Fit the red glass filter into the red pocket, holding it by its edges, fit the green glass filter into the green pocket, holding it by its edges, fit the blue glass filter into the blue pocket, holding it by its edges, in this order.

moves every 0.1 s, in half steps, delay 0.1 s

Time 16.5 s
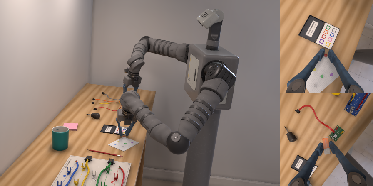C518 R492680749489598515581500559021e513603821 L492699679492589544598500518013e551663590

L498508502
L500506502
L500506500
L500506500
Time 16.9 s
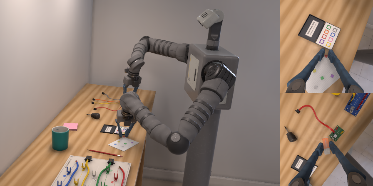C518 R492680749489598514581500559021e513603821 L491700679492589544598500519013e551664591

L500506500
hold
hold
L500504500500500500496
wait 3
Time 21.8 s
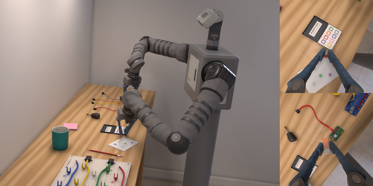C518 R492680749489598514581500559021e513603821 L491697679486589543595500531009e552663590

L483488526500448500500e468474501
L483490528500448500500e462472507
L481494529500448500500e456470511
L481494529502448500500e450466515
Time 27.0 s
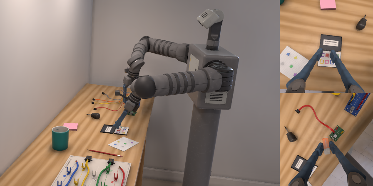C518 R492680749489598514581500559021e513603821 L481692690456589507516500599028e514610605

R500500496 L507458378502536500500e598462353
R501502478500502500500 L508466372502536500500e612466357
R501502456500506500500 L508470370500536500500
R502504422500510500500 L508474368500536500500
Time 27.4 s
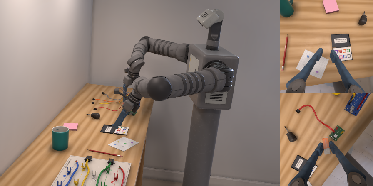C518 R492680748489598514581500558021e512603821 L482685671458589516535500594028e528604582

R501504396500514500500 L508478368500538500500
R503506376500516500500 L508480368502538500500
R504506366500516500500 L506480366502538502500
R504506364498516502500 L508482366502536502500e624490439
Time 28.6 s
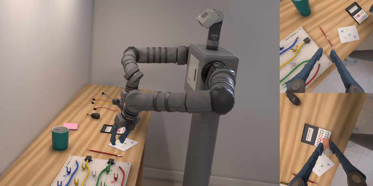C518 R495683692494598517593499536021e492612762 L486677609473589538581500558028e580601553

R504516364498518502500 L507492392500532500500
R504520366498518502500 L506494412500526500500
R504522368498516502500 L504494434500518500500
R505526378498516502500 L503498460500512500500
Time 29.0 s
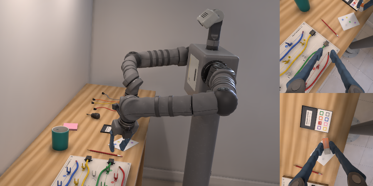C518 R496686667496598518597500525021e496614739 L488675587481588543592500540028e582601552

R503528394498514502500
R502532420498510502500 L502500492
R499534446498508502500 L500500498498500500500
R499534472
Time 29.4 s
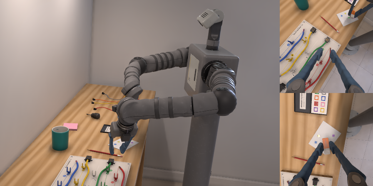C518 R497690649497598518599499517021e503617720 L488675582484588545594500535028e581601552

R500530488 L500500500
R500524496
R498518498
R498512500
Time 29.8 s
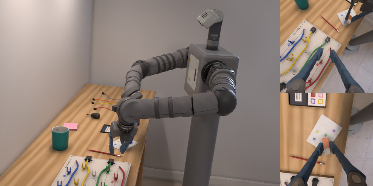C518 R497696646497598518599500515021e506620717 L488675582483588544594500535028e581601552

hold
hold
hold
R506500498500498500500
R510502498500496500500
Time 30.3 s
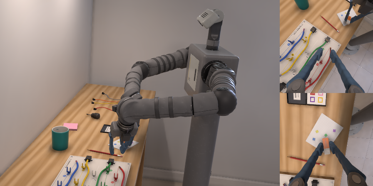C518 R497697646497598518599500515021e506621717 L488675582483588544594500535028e581601552

R512506498
R506510498500496500500
R502510500
R500508500
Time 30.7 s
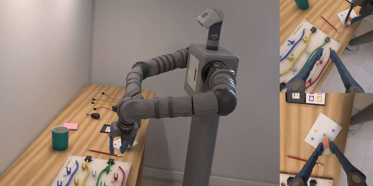C518 R498698645497598518599500517021e506622716 L488675582483588544594500535028e581601552

R500506500
hold
hold
R500500504
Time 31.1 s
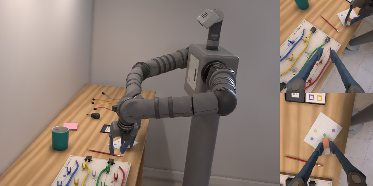C518 R498699645497598518598500518021e507622716 L488675582483588544594500535028e581601552

R498498506
hold
hold
R500500502
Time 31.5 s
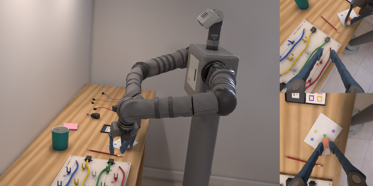C518 R498699646496598518598500518021e506622717 L488675582483588544594500535028e581601552

hold
hold
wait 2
R500500506
R498500512
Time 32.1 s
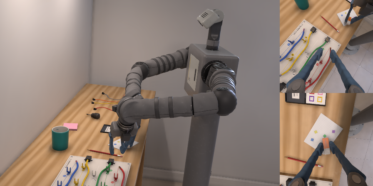C518 R498699646496598518598500518021e506622717 L488675582483588544594500535028e581601552

R497500522
R495500530
R495500538
R493500542
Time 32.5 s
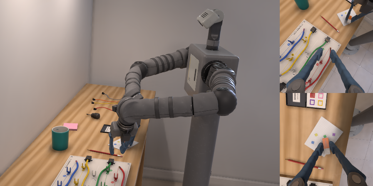C518 R497699650496598517598501518021e504622720 L488675582483588544594500535028e581601552

R493500544
R493500544
R493500542
R493500540
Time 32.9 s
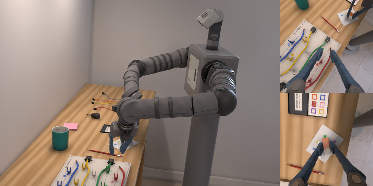C518 R496699657496598517598501518021e501622727 L488675582483588544594500535028e581601552

R493500536e487508538
R495500532
R497500526
R498500518
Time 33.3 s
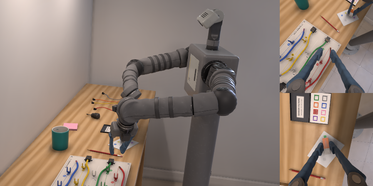C518 R495699663496598517598501518021e499623734 L488675582483588544594500535028e581601552

R498500512500500500500
hold
hold
hold
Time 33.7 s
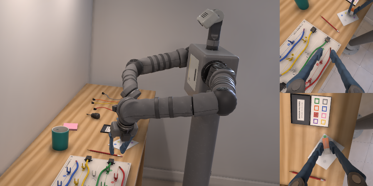C518 R495699665496598517598501518021e498623736 L488675582483588544594500535028e581601552

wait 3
R498500504
R498500510
R496500512
hold
R498500506
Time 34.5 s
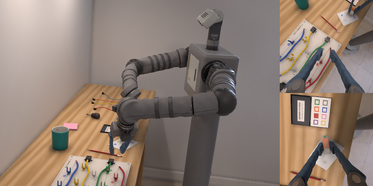C518 R495699666496598517598501518021e498623738 L488675582483588544594500535028e581601552

R500498502
R500494498
R500488494500496500500
R500486492500484500500
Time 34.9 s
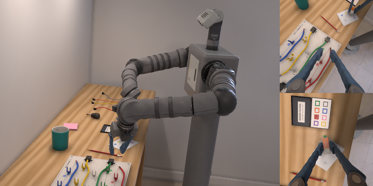C518 R494698666496598517598501518021e497623738 L488675582483588544594500535028e581601552

R500486494500470500500
R500486494500458500500
R500486492500450498500
R498486488500448498500
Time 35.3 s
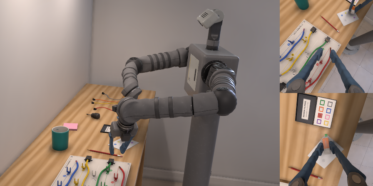C518 R494696665494598517595501531021e497620737 L488675582483588544594500535028e581601552

R498488486500448500500
R498490484500448500500
R498490484500448500500
R498490482500448500500
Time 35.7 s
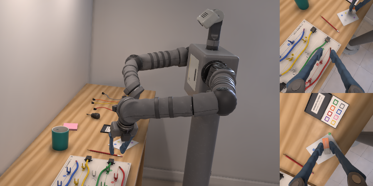C518 R494694663490598514582501557021e497617737 L488675582483588544594500535028e581601552

R498492482502448500500
R500494482500448500500
R498494482500448500500
R498494482500448500500
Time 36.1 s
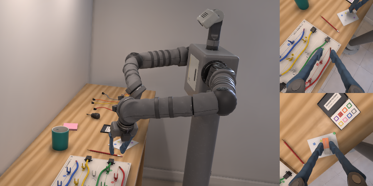C518 R494693660486598511562500578021e496613736 L488675582483588544594500535028e581601552

R498496482500448500500
R497498480500448500500
R497498480500448500500
R497500480500448500500
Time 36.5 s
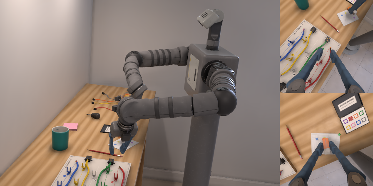C518 R494692657483598506536501593021e496611735 L488675582483588544594500535028e581601552

R499502480500448500500
R500506484500448500500
R500508486500448500500
R500508492500450500500
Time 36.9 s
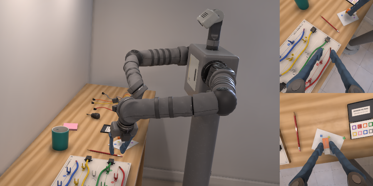C518 R493692654482598501508501600021e496610735 L488675582483588544594500535028e581601552

R500508494500452500500
R500512498500466500500
R500518498
R500520500
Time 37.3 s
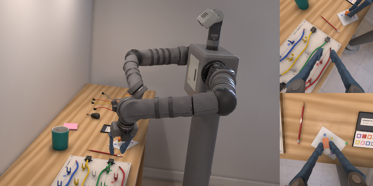C518 R493694653482598496481501598021e496610737 L488675582483588544594500535028e581601552

R500516500500498500500
R500510500
hold
hold
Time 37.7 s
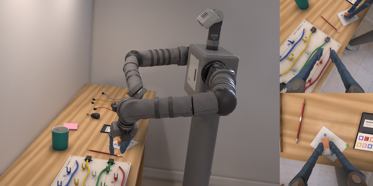C518 R493696653483598495478501598021e496611737 L488675582483588544594500535028e581601552

hold
R504504498500502500500
R506506496500504500500
R506508496500506500500
R502508498
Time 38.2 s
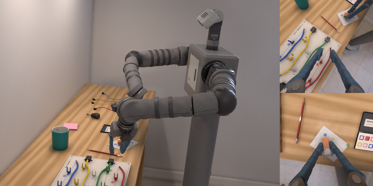C518 R494697653483598495479501598021e496612736 L488675582483588544594500535028e581601552

R500508500
R500508500
R500506500
hold
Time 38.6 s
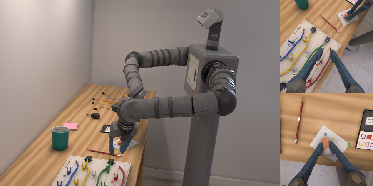C518 R494698652483598496481501598021e496613736 L488675582483588544594500535028e581601552

hold
R496500500
R492500498
R492498498
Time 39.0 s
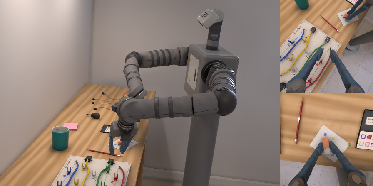C518 R494699652482598496481501598021e496613735 L488675582483588544594500535028e581601552

hold
hold
hold
R494500500
R488500500
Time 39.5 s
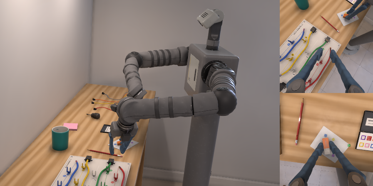C518 R493698652483598496481501598021e496613736 L488675582483588544594500535028e581601552

R480500499
R474500497
R472500495
R474500495
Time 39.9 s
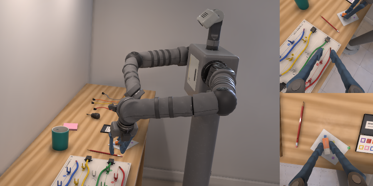C518 R490699652483598496481501598021e496613735 L488675582483588544594500535028e581601552

R478500495
R484500496500500500500
R490500498
hold
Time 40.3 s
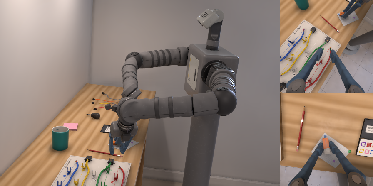C518 R486699651483598496481501598021e497613735 L488675582483588544594500535028e581601552

hold
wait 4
R494500498
R490500496
R490500496
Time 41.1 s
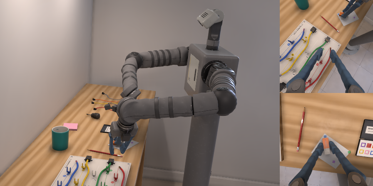C518 R486699651483598496481501598021e497613735 L488675582483588544594500535028e581601552

R492500496
hold
R498498500 L500500504
R504494500 L501504522e496492500
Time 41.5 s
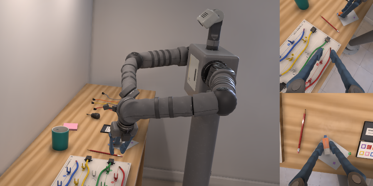C518 R484699651483598496481501598021e497613734 L488675582483588544594500535028e581601552

R506484504 L501506546500502500500
R508472514500494502500 L504510580500504500500
R507462532498486502500 L507514610500506500500
R508458564498476504500 L508518630500506500500
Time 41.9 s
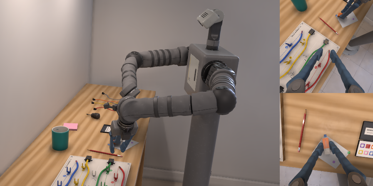C518 R485697651482598496480501598021e496612735 L488675588484588544594500535028e581600553

R511462594496466504500e475472617 L508518638500508500500
R513468618496460504500 L508518640500508500500
R516478630496458504500 L508518642500508500500
R516484636496456506500 L510520642500506500500e437494520
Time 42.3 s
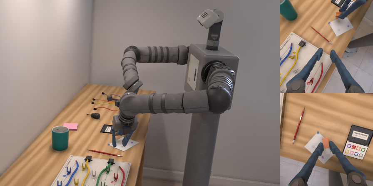C518 R486690664480598490465502593021e493607751 L489678609486589544595500531028e575600554

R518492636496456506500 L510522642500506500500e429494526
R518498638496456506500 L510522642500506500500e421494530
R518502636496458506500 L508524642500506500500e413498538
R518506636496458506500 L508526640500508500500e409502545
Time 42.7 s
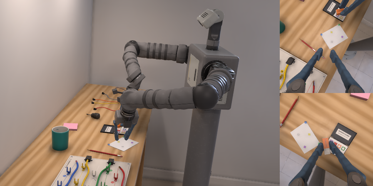C518 R488688686479596482443503582021e493603778 L490682632488589544596500527028e564600557

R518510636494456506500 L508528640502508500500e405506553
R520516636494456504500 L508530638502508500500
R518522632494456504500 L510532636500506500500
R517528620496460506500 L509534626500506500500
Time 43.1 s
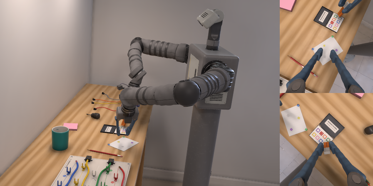C518 R490690708481595474424502565021e502602804 L491686655490589544597500523028e548600565

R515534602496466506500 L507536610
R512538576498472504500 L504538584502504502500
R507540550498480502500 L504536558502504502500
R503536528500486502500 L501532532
